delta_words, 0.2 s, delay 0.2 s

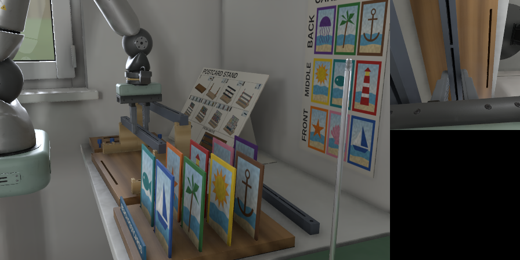R -147 218 988, 0 100 0, -92 0 -40, 19. Base. Camera 348, 0 22 98, 100 0 0

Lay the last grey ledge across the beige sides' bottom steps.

R up 2 open 21 B500500500
